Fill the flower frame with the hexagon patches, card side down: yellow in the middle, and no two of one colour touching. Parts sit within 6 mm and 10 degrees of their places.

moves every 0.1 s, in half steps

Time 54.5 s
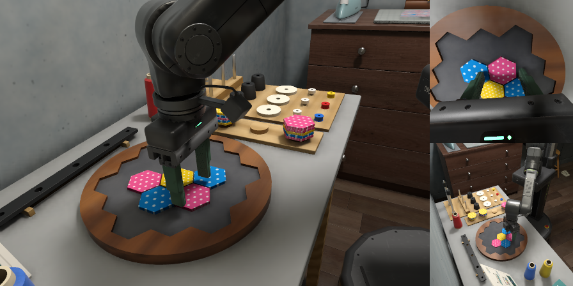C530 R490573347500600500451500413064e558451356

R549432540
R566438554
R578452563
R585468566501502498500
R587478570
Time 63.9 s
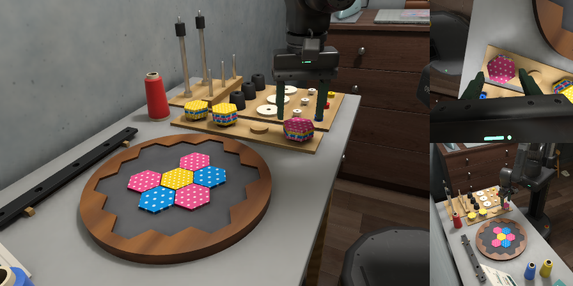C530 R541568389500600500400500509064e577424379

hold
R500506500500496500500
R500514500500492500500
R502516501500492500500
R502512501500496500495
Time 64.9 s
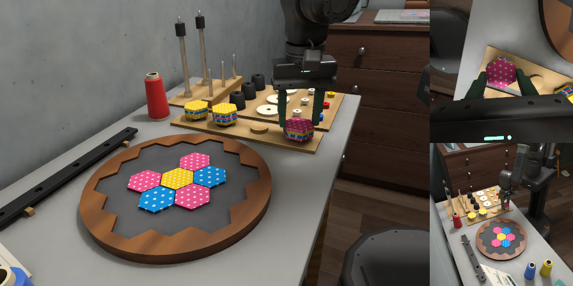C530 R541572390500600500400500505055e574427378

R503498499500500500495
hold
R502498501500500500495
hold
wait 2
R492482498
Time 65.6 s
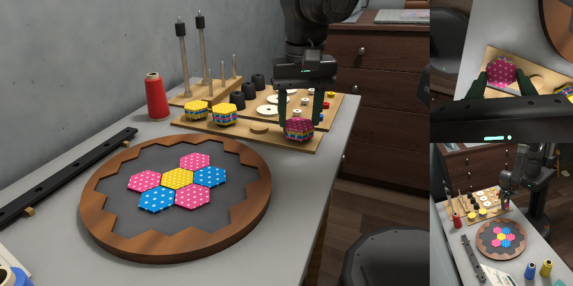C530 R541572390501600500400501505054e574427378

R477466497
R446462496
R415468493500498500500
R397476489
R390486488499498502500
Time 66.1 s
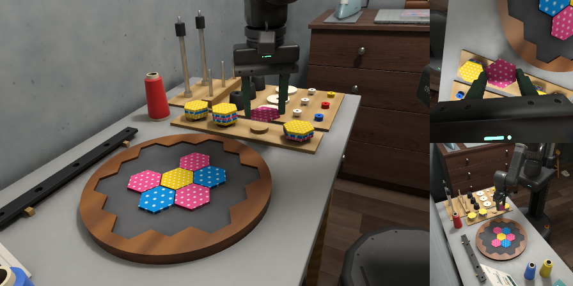C530 R521563387501600500400501504054e574428379

R388494489499496502500
R389498490
R390502488500496500500
R390508488
R389514490501498503500
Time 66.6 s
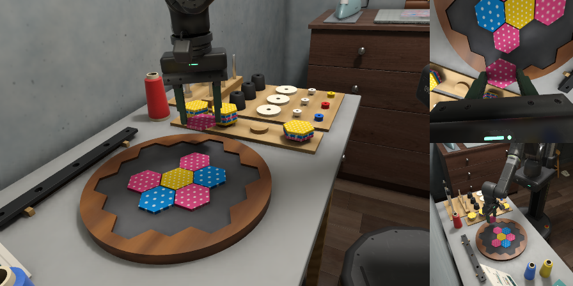C530 R490564384501600500400501501054e560442378

R392520489501498503500
R403528491499496502500
R420534493
R448534495
R472528496
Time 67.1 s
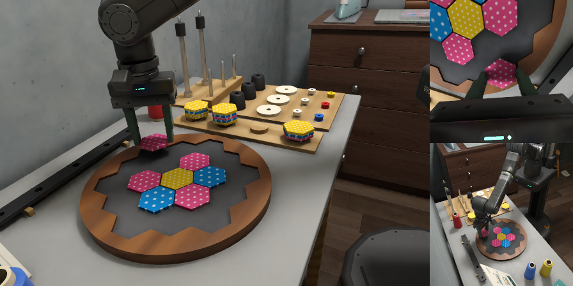C530 R468573382501600500400501499054e546462376

R491516500
hold
hold
hold
R501504498
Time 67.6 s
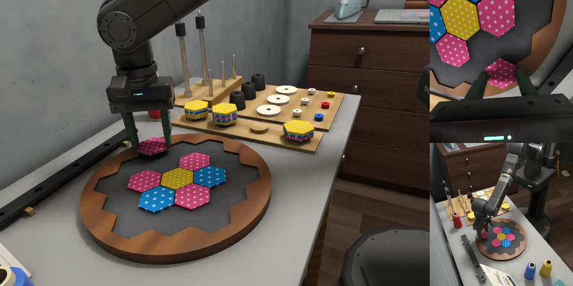C530 R468574382500600500400500499054e545465376

R501508498
R502510501
R504508502
R504506502
R502504501
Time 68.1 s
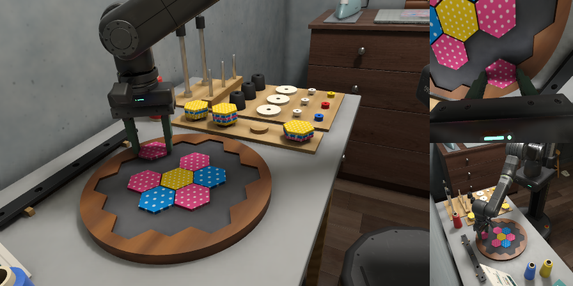C530 R468577382500600500400500499054e545466376

hold
R501498503
R501498503
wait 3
R502498501500500500510
hold
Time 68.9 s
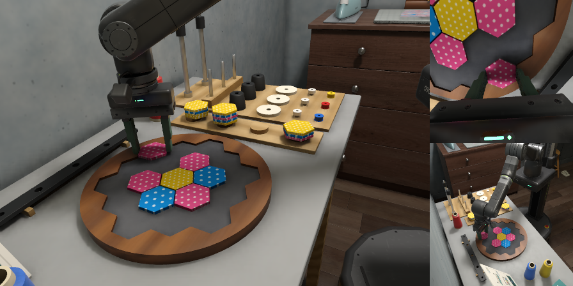C530 R467577382500600500400500499054e544467376

hold
hold
hold
hold
R506482501
R515464501
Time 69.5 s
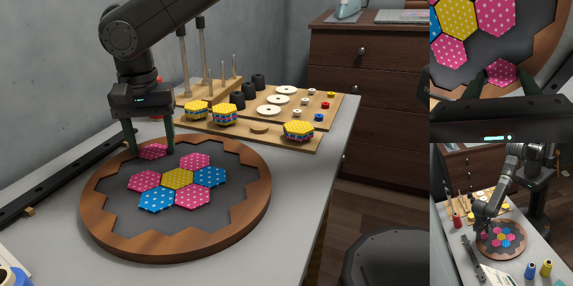C530 R468576382500600500400500499064e545466376

R538448505
R562444507
R584450509500498500500
R595462509
R602472510500496500500
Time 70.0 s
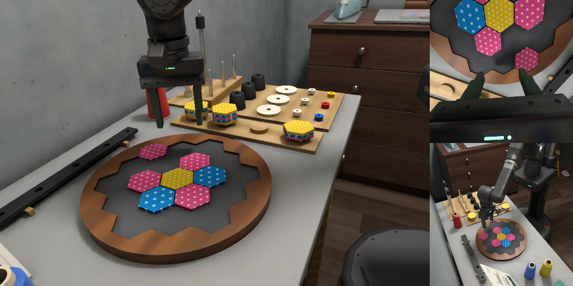C530 R485564384500600500400500498064e557446377

R603480511
R603488512
R603494511501498498500
R605498512501496498500
R605502512
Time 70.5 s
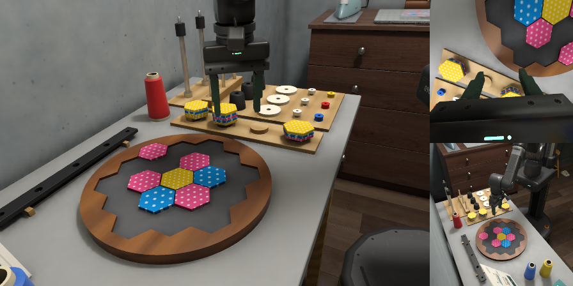C530 R510561386500600500400500495064e571430379

R603510511500498500500
R599516510
R588520509498498499500
R575524509
R550526504
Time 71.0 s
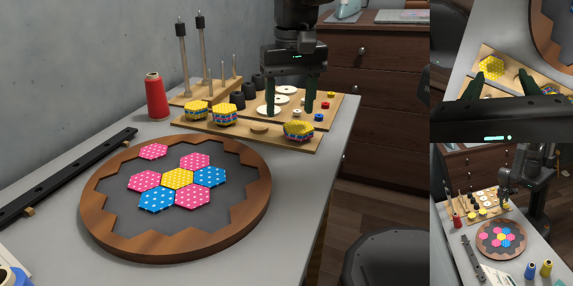C530 R538566389500600499400500493064e578424379

R529524502
hold
R504502502
R502498501
hold
R500500500
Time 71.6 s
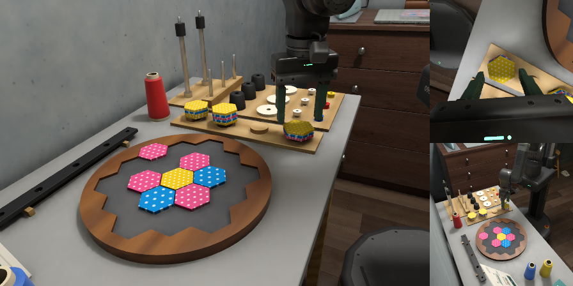C530 R541569390500600500400500493064e576425379

R500508500
R503514499
R503514499502502501500
R502512501502502501495
R502510501500500500500
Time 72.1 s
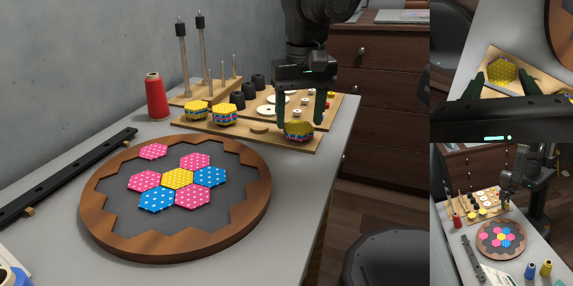C530 R541572389500600500400500494064e574428378

R502506501
hold
R503498499500500500495
hold
R502500501500500500495
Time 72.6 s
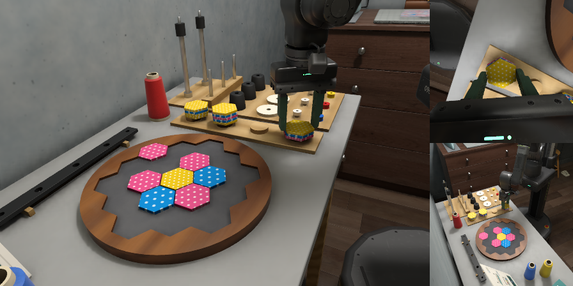C530 R541573389500600500400500494055e573428378

R502500501
R502498501500500500495
hold
hold
R497484494
R486470483
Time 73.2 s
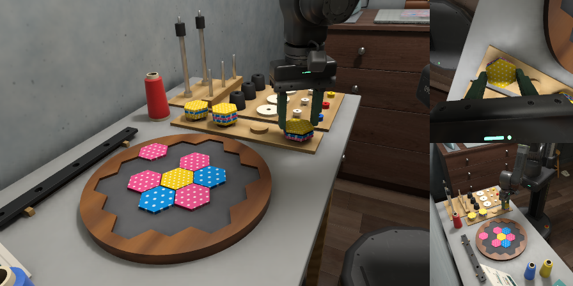C530 R540571388500600500400500494054e574428378

R463464464
R443468446
R430476432500502500500
R425484428
R424490427499502502500
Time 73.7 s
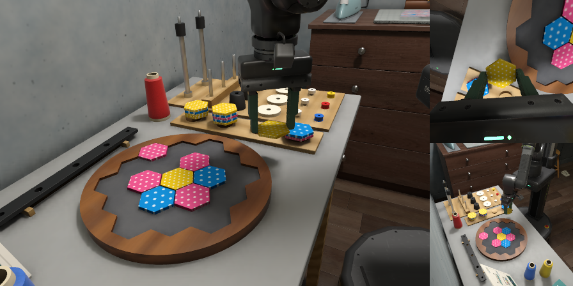C530 R523565372501600501400501495054e575428371

R424492427
R425498428499502502500
R424502429
R423504429500502500500
R423508429
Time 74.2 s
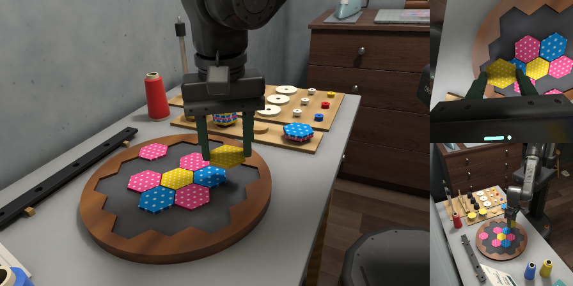C530 R501565352501600501400501497054e567439361

R425514428499502502500
R428518431497502501500
R436522438497502501500
R446526448499502502500
R464526465
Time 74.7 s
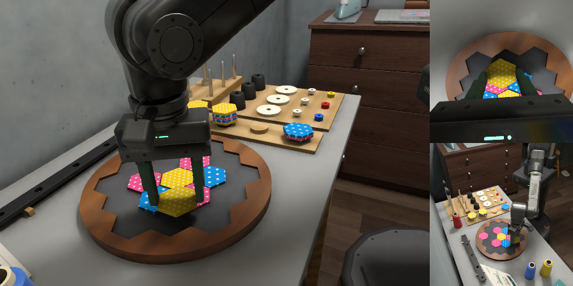C530 R484572335501600500400501499054e557456351

R482524483
R493514496
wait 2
R504498502
hold
R504504502
